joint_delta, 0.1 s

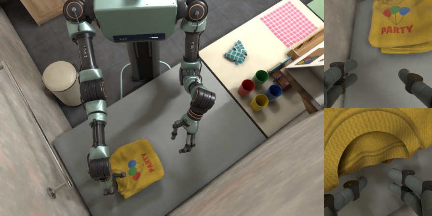R joints 63 -7 35 -7 -86 0, 732 -177 56, 20 -5 -98, 98 10 20, 30, tips 0 -24 146, 12 23 146, -12 22 146. L joints 28 -2 115 23 -105 34, 595 139 187, 55 -40 -73, -82 -43 -38, 60, tips 0 39 145, 12 -38 147, -12 -38 147. Torso joints 624. Base. Camera 784 46 1197, -33 3 -94, 7 100 1

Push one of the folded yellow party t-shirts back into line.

R504507502504495494501t500500499i500500500m500500500 L500500500500500500501t500501500i500500500m500500500 B500500500
